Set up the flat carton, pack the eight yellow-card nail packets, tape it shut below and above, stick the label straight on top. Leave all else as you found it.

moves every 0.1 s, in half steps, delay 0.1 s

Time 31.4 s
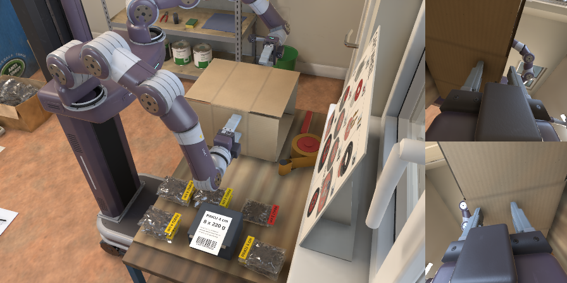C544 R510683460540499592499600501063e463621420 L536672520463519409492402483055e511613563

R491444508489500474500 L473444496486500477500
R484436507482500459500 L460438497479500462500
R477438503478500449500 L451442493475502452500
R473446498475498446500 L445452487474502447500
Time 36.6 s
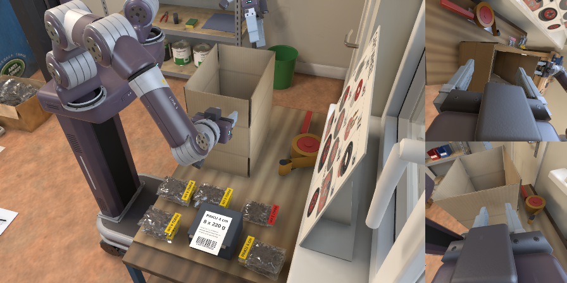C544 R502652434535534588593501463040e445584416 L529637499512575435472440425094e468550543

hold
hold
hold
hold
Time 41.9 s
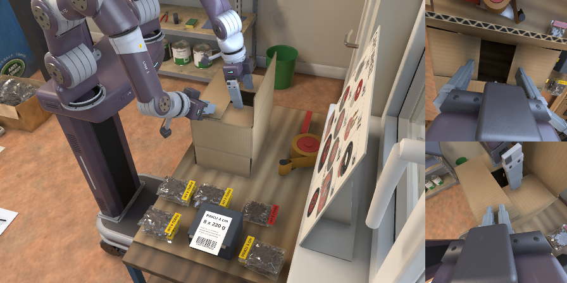C544 R491662456554557562575501434014e438564433 L517664470520598491464499407094e470560510

L425484540507498518500
R499496496500498500506 L420500542508496520500
R513478462507488496500 L445518529506498514500
R529456424511476492531 L474526514
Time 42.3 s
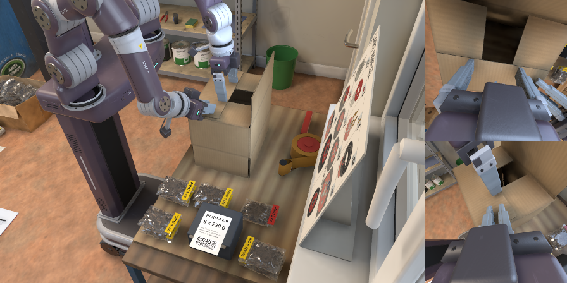C544 R491661454553556563576501435020e438565430 L501662477508600496466499406094e464555514

R547446403514472492500 L493522504501498504500
R563444401514470492515
R581450417514470492500
R594460438514472492500
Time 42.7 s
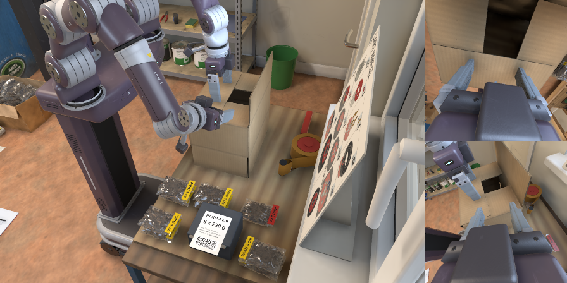C544 R500651437543547577587502450060e442570420 L500664478506600497465499406094e464556513

R584474479510482493500
R565486520
R545494565
R526500589
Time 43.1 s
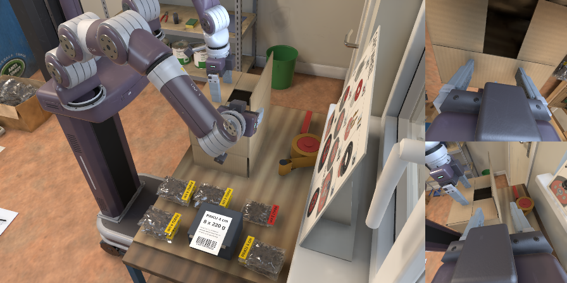C544 R518645431533540586593501464060e453583416 L500664478506600497465500406094e464556513

R488502573497502500500
R450502543496502501500
R442504524493500501500
R452510517491500503500
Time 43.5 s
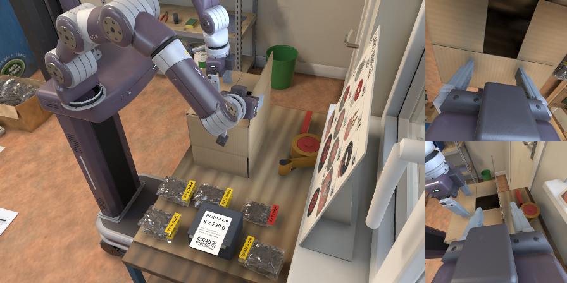C544 R516646445534542584593501462060e452576424 L500664478506600497465500406094e464556513

R459518515490500504500
R462524515491498506500
R463530517490498507500
R465536515490498507500
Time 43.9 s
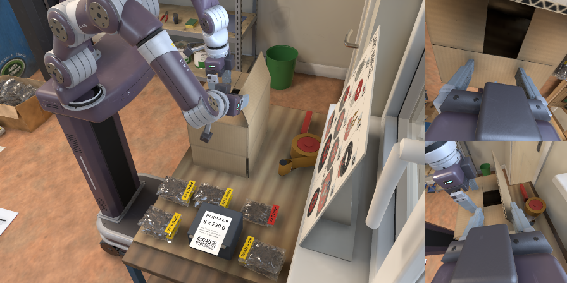C544 R507649448534548581593499462061e448571426 L500664478505600498465500406094e464556513

R470542513490498507500
R477546511491498508500
R484548507491500508500
R489548506490500507500 L503512503
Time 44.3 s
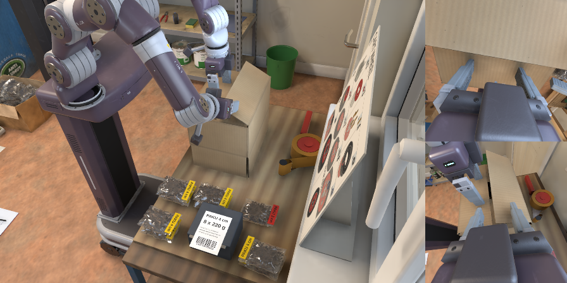C544 R501656451532554578593499463060e447570427 L500664478506600497465500406094e464556513

R493532504 L517492509496488499500
L540470512492474497490
L578468513483450494500
L610482512476428493492
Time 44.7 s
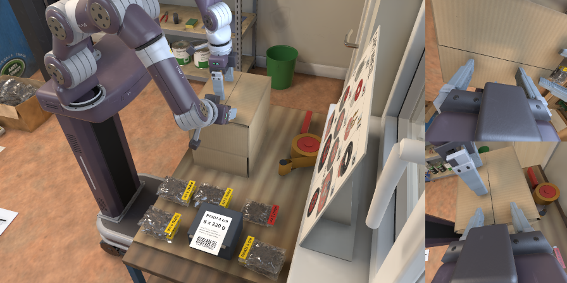C544 R500662451531558576593500462060e448572428 L504661479507600495474497404084e465555515

L624492512473418493500
L627492512475416491492
L629490514473416490500
L626492514473416490494
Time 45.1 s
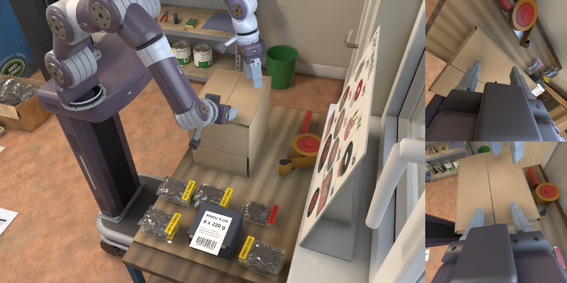C544 R500662451530558576593500462060e448572428 L529658481517597484529479407068e474558519

L623500511476420490500
L616514507479426493500
L599546492486438497500
L579576484490452501500
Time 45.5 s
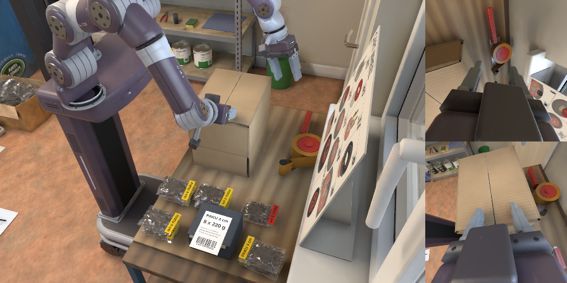C544 R500662451530558576593500462060e448572428 L555659483533593482573463443062e485566519

L555596482496468504500
R499506501 L534604489500482508500
L517606494503492509500
L509608497504498510500
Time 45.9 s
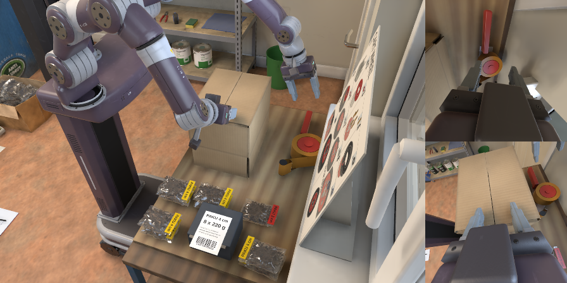C544 R500662451530558576593501462060e448572428 L569678480532594487587466465062e498586514

L506608497506500511500
L503602500506500511500
L500564500
L497524500
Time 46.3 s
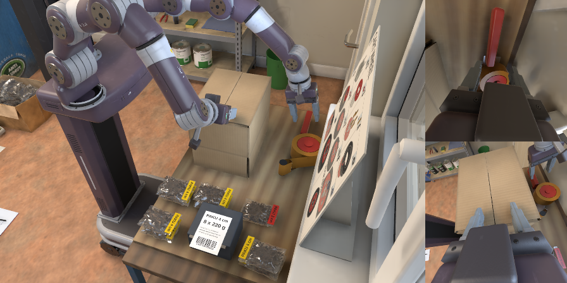C544 R500662451530558576593501462060e448572428 L571700480524597491591475466062e504608511

L497502500500502500500
hold
hold
L500532500501500504500
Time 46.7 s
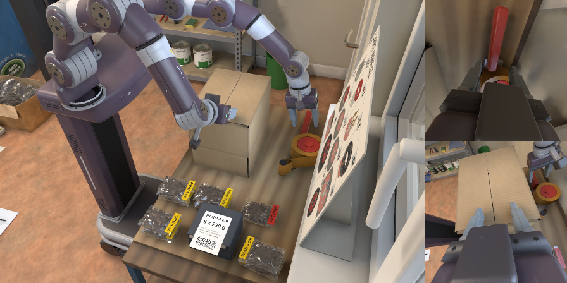C544 R500662451530558576593501463060e448572428 L571703479523597491590476465062e504611510

L503562500501500507500
L503568500503500506500
L503552500
L500528500500500500500
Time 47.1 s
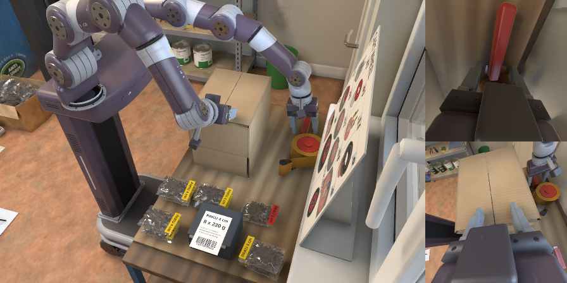C544 R500662451530558576593501463060e448572428 L571715479519598493591480465062e505628510

hold
L499500499
L499500499500500500460
L499498501500500500460
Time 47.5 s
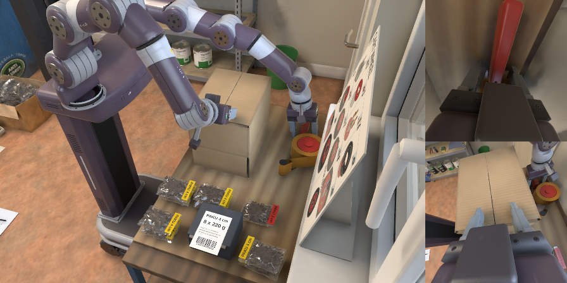C544 R500662451530558576593501463060e448572428 L572717479519598493591480465062e505630510

L499498501500500500460
L501500501499500499490
L500500500499500499490
L500500500499500499490
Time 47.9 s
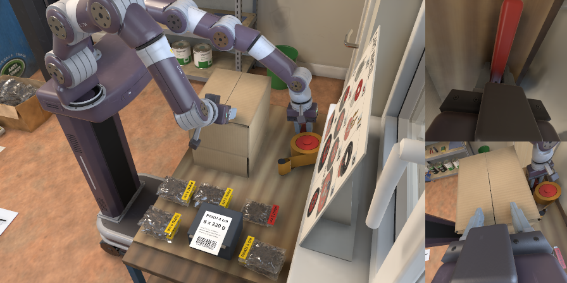C544 R500662451530558576593501463060e448572428 L571717479518598493591481464027e505631510

hold
hold
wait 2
L496470501497498497500
L490436504497498494500
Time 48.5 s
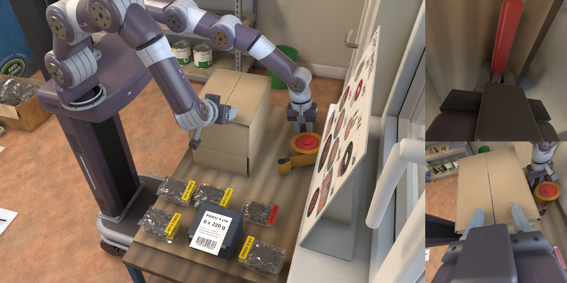C544 R500662451530558576593501463060e448572428 L571717479518598493591481465027e505631510

L479402507496500490500
L466386511494500489500
L469372511492500489500
L480372508489502489500
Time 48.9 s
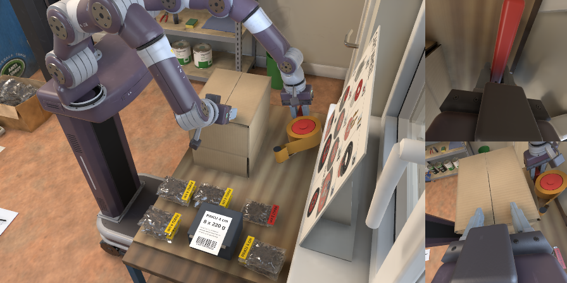C544 R500662451530558576593501463060e448572428 L566697481526596490590472465026e503603511

L490372504489502489500
L494372503490500487500
L496370501490500487500
L493374501490502484500
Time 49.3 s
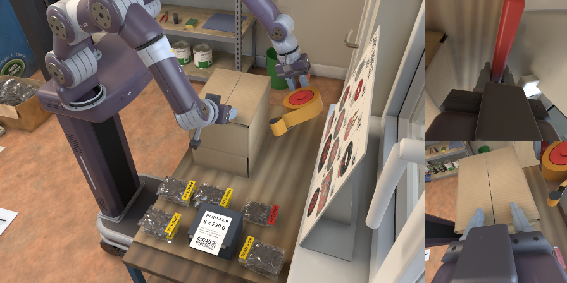C544 R500662451530558576593501463060e448572428 L564670482535592484586461466026e494580516

L477386505489510472500
L462400510489518457500
R497506503 L452408514490520450500
L450412515490520448500
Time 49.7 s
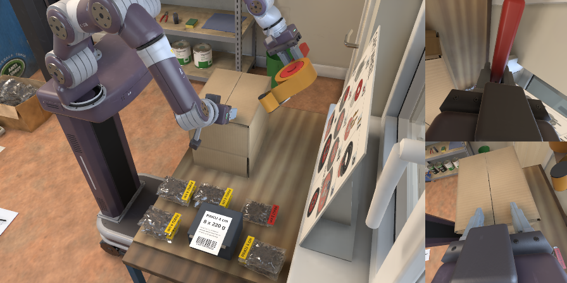C544 R500662451530558576593501463060e448572428 L558648484555579473570439462026e480562522

L445422515492520446500
L439434515495518446500
L432446519495514446500
L425456523496512445500
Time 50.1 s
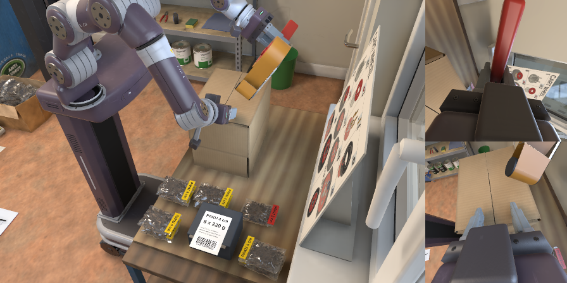C544 R500662451530558576593501463060e448572428 L546633487577551461534416458026e463552530

L416466526499506445500
L414474529499498445500
L415480530500488446500
L421482531502482451500e506540446
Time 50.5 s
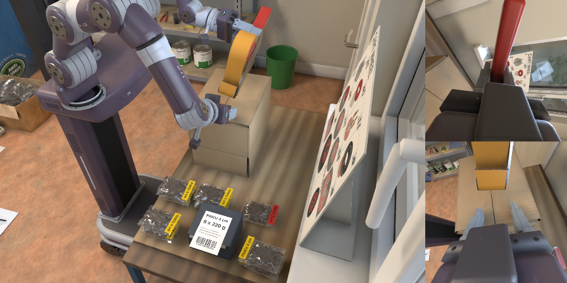C544 R500662452530558576593501463060e448572428 L527627493590516459497409458026e455552532

L452486519502486467500
hold
L500498500
hold
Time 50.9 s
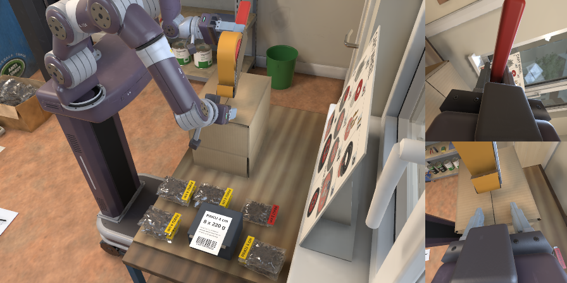C544 R500662451530558576593501463060e448572428 L519625497594499467484412455026e455558524

L499502501
L504524504494504503500
L508544506493506504500
L507540504501504501500
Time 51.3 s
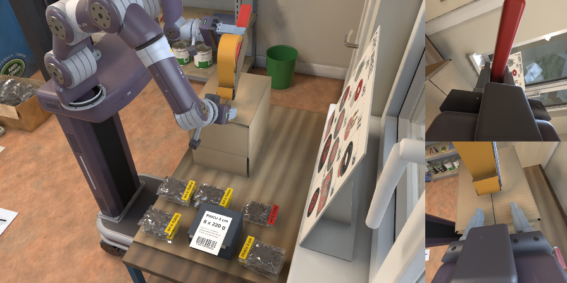C544 R500662451530558576593501463060e448572428 L520628497594500465484411457026e458560523

L503524506509502497500
L501510513509500497500
L504506521
L511504534
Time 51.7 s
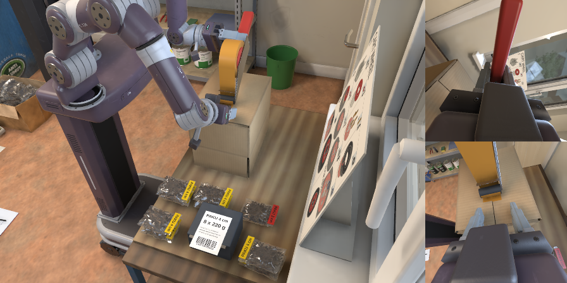C544 R500662451530558576593501463060e448572428 L521633499593500463483411457027e464565522

L515506547507500499500
L517508551504500499500
L517506551504498499500
L518506550
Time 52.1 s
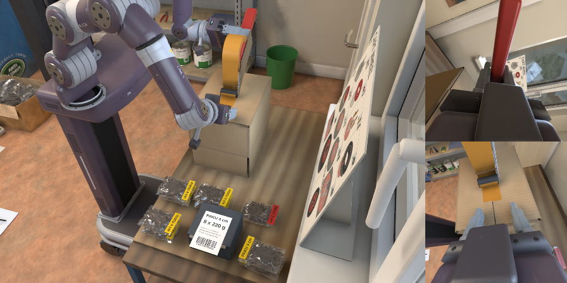C544 R500662451530558576593501463060e448572428 L524634508593500463483411458027e468565529

L518504550504498499500
L517506551
L517504551504498499500
L518504550504498499500
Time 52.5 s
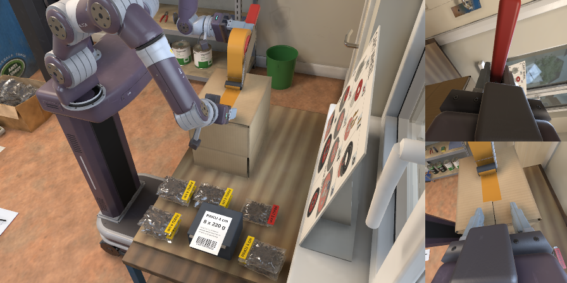C544 R500662451530558576593501463060e448572428 L528635518593500463484410459027e472566539

R499504501 L517502545503500500500
R497492497 L511492531499500501500
R496480487497498497500 L503474509497498500500
R497474463493482482500 L486450469506498497500
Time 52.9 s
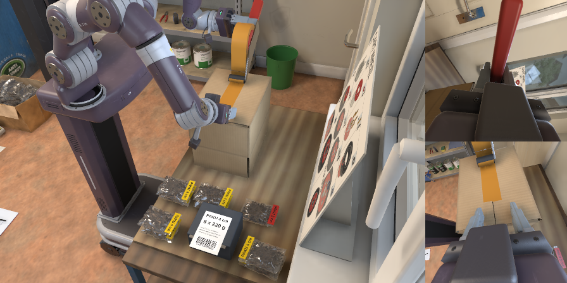C544 R500661451530558576593500463060e448571428 L531634526593501463485409461026e473566548

R496478445488466465503 L469432429514500494500
R499488442483462457500 L460442402518502493500
R503496455482460456507 L456460389518502490500
R513508470481452449500 L457472388518502490500
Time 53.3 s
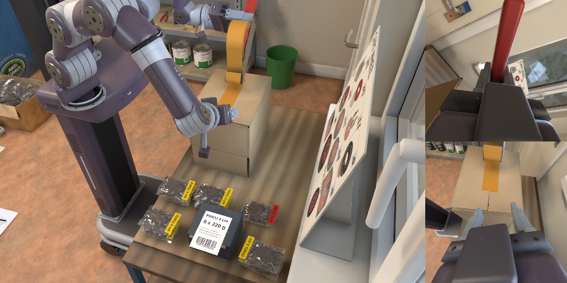C544 R500657440527558577595473486071e446572423 L525623510594501465482416449026e459556538

R519516479476446442509 L457476391518502493500
R521520485476446439500 L456474389518504493500
R520522489476446439508 L451472388518504493500
R520526492475444438500 L453474387520502492500
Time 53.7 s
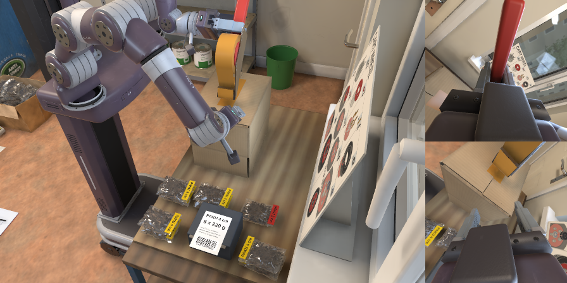C544 R504661436522560577573437528088e450578420 L517618486594501465477426436026e449553526

R524528496475442438507 L454476388523502492500
R527526507481452446500 L456480389528504489500
R528524520486466460500 L457486391531504486500
R529526538492482477500 L457498391535502485500
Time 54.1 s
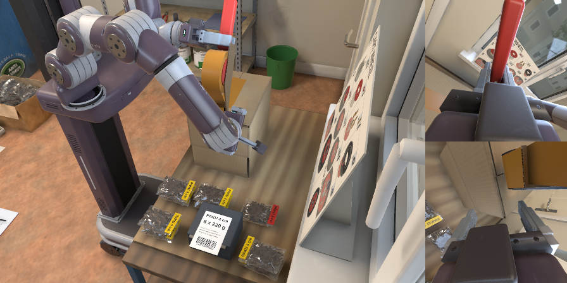C544 R510667435519563575525423559094e455585420 L507614461594502465472444422026e443553516

R529532547496494493500 L458512395541502485500
R518538535 L461534404544502482500
R506540514 L467554418544504482500
R499526501 L474568433538504485500
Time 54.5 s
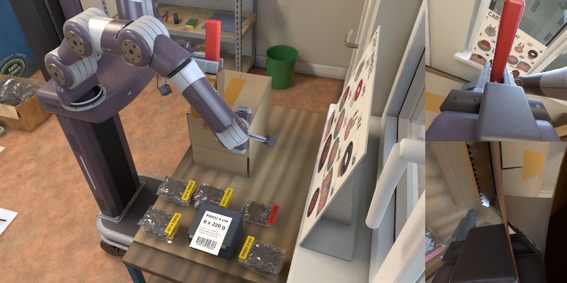C544 R515674443518564575516423562094e459590424 L499619439594502466468475409026e439560500

L482568450531502489500
L493546473518502493500
hold
hold
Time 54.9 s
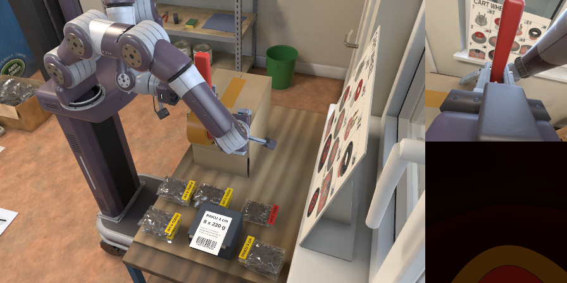C544 R515674443519561577515421559094e460592423 L495631430594502466466496406026e437572487

hold
hold
hold
L504496499
L507496499
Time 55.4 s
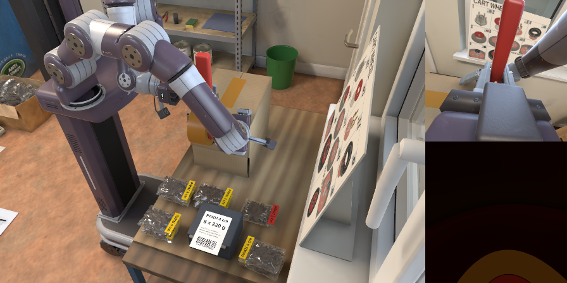C544 R515674443519561577515421559094e460592423 L495631430594502465465496406026e438572487

hold
hold
hold
L508496509506500500500
L515492516510500499500
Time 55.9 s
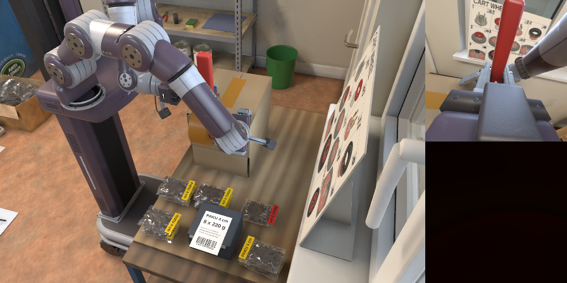C544 R515674443519561577515421559094e460592423 L496631430594502465465496406026e438572487

L514472514
L510452513503500500500
L510444521496498501500
L514448531487498504500
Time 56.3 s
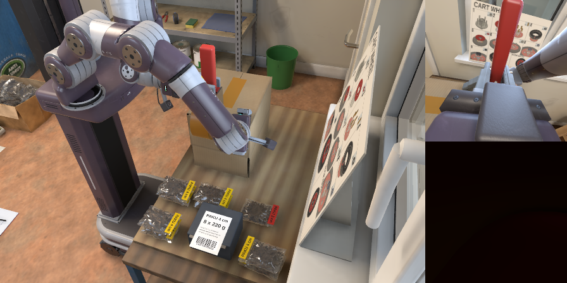C544 R515674443519561577515421559094e460592423 L498625432593504464464497407027e439567492

L521460547479498507500
L525474562470498510500
L531486574465498512500
L533496579463498514500
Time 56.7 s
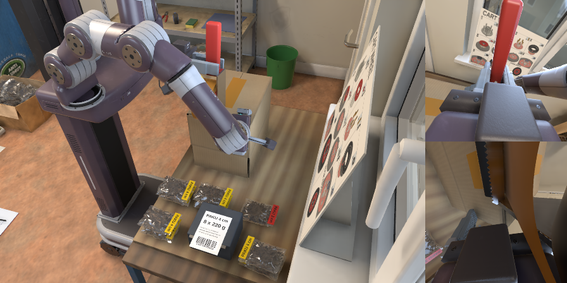C544 R515674443519561577515421559094e460592423 L501617441593503464465477409027e440559501

L533508582462498515500
L533518585462498515500
L536526591465498515500e525500526
L540532601470498513500e534502523
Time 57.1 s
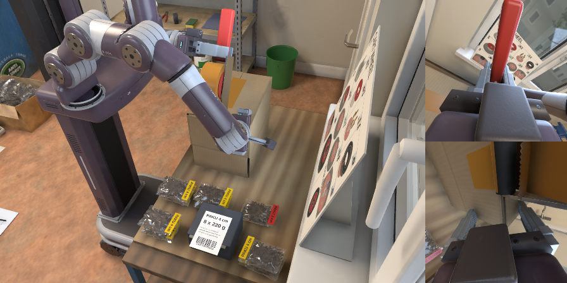C544 R515674443519561577515421559094e460592423 L507618459592502462469445422027e444556511

L543536604474498511500
L543536604477498511500
L542534602480498508500
L540532601484496507500
